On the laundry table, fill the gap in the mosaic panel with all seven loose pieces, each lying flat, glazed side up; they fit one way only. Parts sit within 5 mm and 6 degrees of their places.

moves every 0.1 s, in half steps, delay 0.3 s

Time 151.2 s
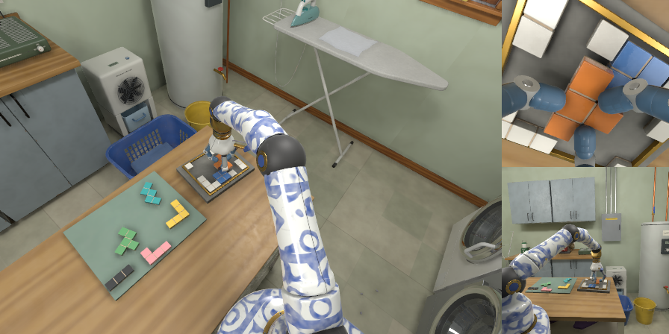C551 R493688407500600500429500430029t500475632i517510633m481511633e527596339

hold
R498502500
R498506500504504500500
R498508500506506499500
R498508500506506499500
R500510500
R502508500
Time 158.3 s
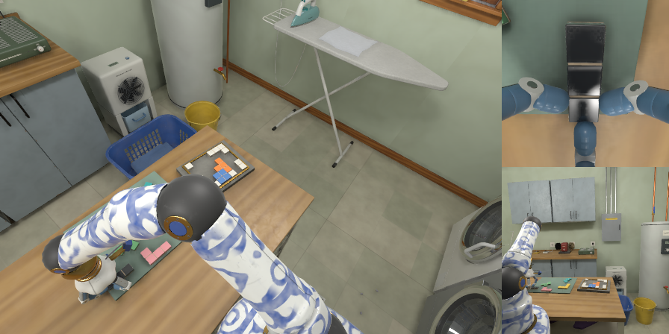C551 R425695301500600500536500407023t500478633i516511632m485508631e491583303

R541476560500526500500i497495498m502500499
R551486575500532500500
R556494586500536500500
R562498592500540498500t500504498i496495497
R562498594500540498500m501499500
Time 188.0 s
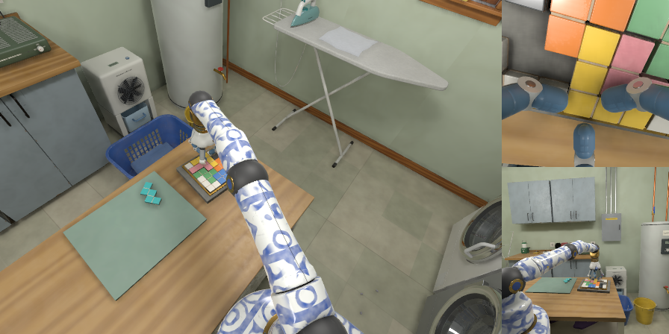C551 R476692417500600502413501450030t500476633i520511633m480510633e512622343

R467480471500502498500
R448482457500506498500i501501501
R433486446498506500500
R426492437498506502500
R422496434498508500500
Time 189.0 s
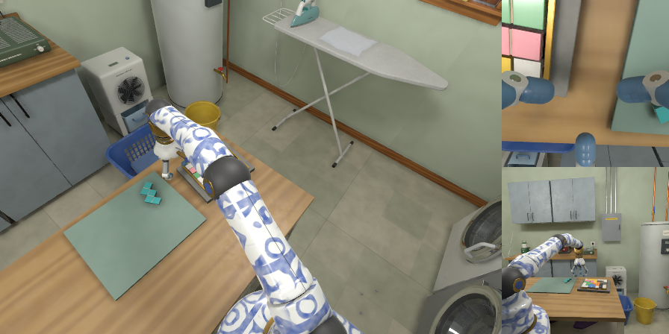C551 R446686392501600501409501459054t500465636i531517636m470518636e499608331

R450520457498506500500
R465520471
R481516484
R495510493500500502500
R498504500
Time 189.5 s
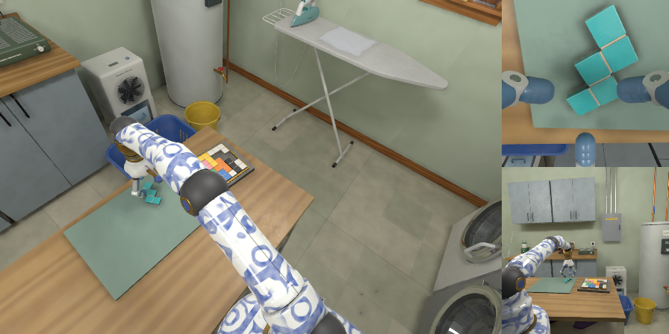C551 R431690379501600500407501463054t500465636i531517636m470518636e491611326

hold
R500500500
hold
Rt500502499i498499497m502498497
R500506500t500506497i496498496m504497497
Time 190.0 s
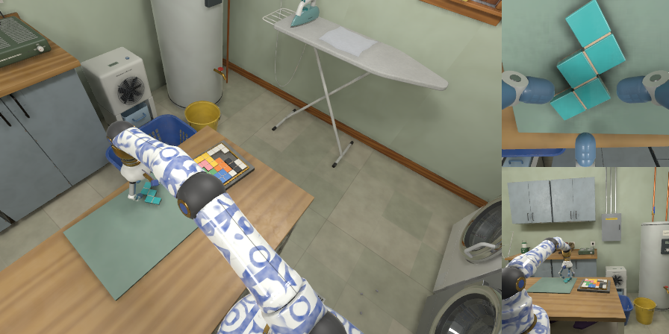C551 R429692378500600500407500463054t500465636i531517636m470518636e489613325

R500512498500498500500t500505497i496498497m504497497
R500516498i496498499m504498499
R500514500i496498499m504498499
R500512500i495497500m505498500
R500510500t500501500i495497500m505498500
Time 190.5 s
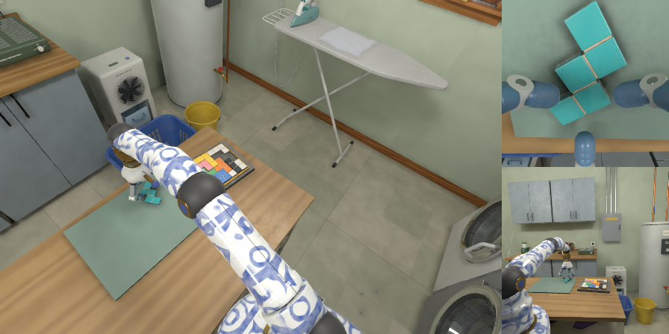C551 R429694377500600500407500463045t500470633i527516633m473515633e489613325

Rt500502500i496497500m504498500
Rt500506500i495497500m504497500
Ri499500500m504497500
R500500500t500502500m504497500
Rt500498500m504498500
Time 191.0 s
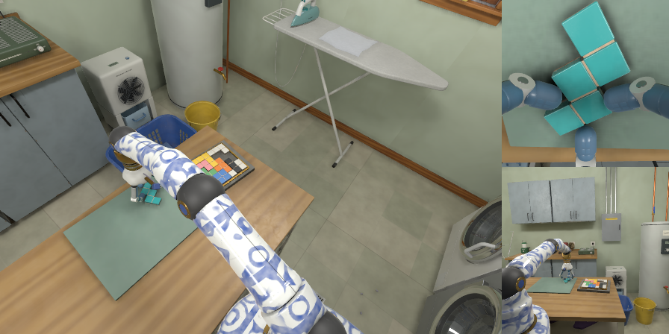C551 R429697377500600500407500463034t500472633i521512633m480512633e489615326

Rt500500499i498499499m501500499
Rt500503499i495497498m503498498
Rt500506498i493495496m505497496
Rt500504498i495496497
Rt500505498i495496497
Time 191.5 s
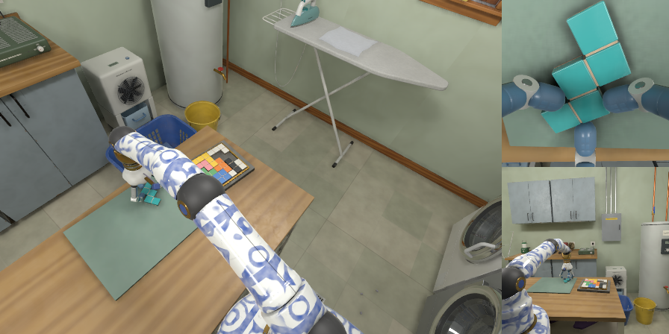C551 R429697377500600500407500463028t500475632i519512633m484509632e489615326

R500494500t500505497i494496496m505496496
R502484500t500506497i493496496m506496496
R504474500
R508468503500506500500
R519466512500518500500
R534470521500530500500t500507496i493495496m506495496
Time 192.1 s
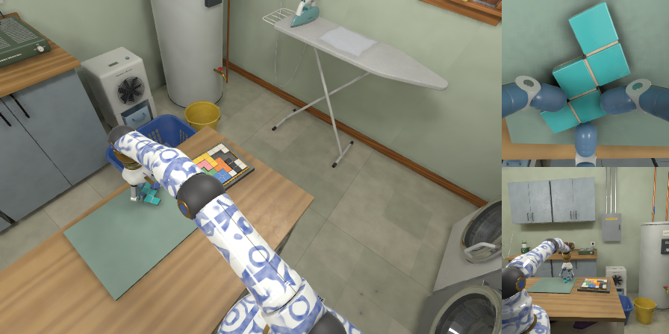C551 R429695377500600500407500463027t500475633i518511632m484509632e489614326

R553476533500546498500
R569486541500560498500
R576494545500570500500
R580496548500574500500
R584498550500574498500
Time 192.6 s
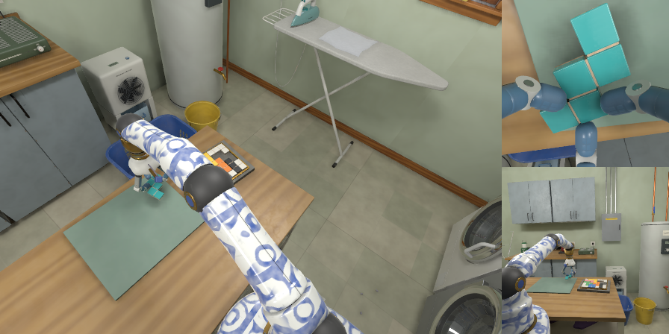C551 R437688382500600500401500485027t500475633i518511632m485510632e494607327

R584498550500574498500
R582500550500574498500
R582500548500574498500
R582500548500574498500
R582500550500574500500
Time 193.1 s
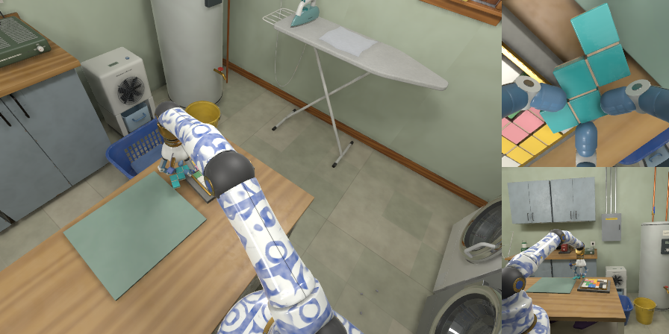C551 R459687396500600500415500553027t500475633i518511632m485510632e503601331

R582502552500574500500
R582502550500572498500i494495496m505494497
R576504545500568498500
R569508541502562500500
R553510531502548500500
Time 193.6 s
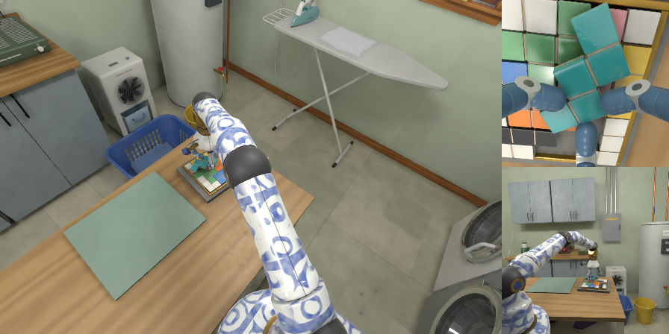C551 R482687410500600500471500596027t500475633i518511632m485510632e512604337

R536508521500532498500
R519506512500516498500
R505504507502506500500
hold
hold
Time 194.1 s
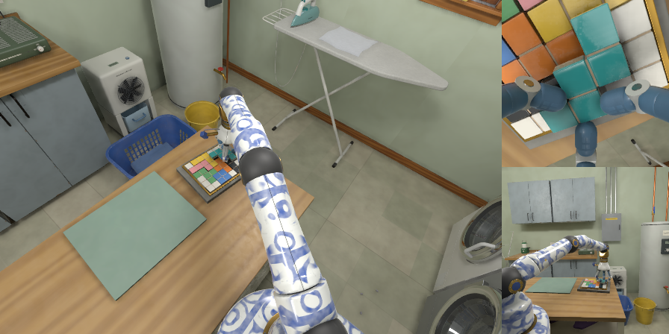C551 R499689420500600499523500597027t500475633i518511632m485510632e519612343

R500498500500500500500
hold
R502500500500498502500
R502502502502488504500
R500504504505478507500
R500506504504482504500
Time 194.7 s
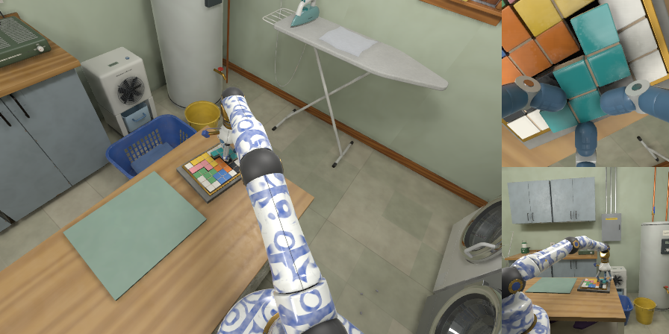C551 R499690421500600500525500597027t500475633i518511632m485510632e519612343

R500508502502494502500
R500508502
R500506500
Rt500507495i495495497m504493496
hold
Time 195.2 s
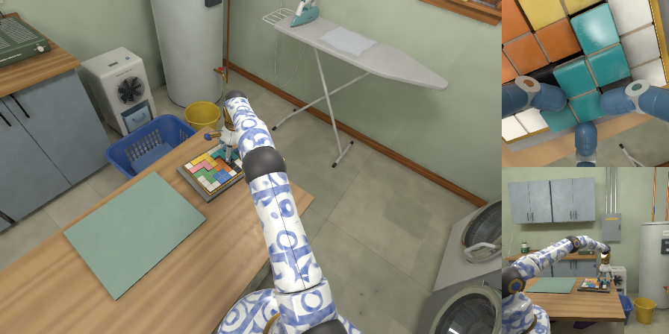C551 R499692422497600502514498599027t500475633i518511632m484510632e520611343

hold
R500498498t500505497i497497498m503496498
R500496498t500501500i499500500m501500500
R500490500t500499500i501501500m499501500
R500484500t500498500i502501500
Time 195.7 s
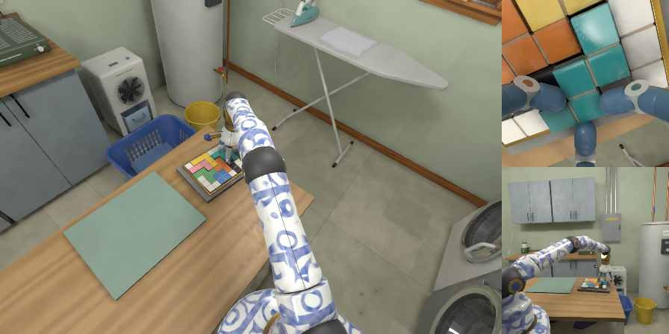C551 R499692422497600503514498599027t500475633i517511632m484509632e520611343

R504476500502500500500t500497500i503502500m497502500
R508468501506500503500t500493500i508504500m490505500
R516460501514502505500t500491504i512506504m486508504
R526454502524506506500t500490507i512506507m486508507
R536450503531508507500t500495505
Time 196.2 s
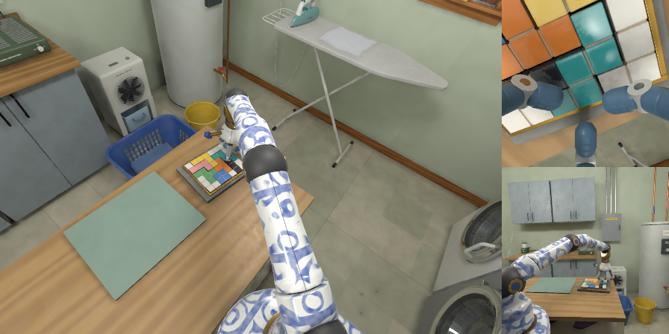C551 R500688422496600504514497599031t500472633i520512633m482511632e521608343

R542450504537508509500
R546450504541508510500t500499501
R548452502541508508500
R546460504541508508500t500499500
R544468506541508508500t500501500
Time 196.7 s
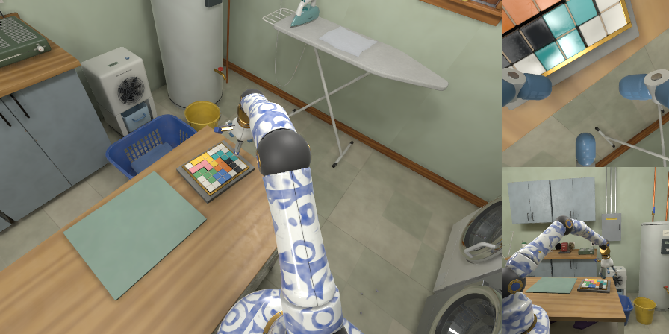C551 R509675424489594532521471593059t500463639i532519639m467519639e525586332

R544478506542508506500t500501500
R542486504540508506500
R534492505532506505500
R526498504524504502500
R514500503516502501500
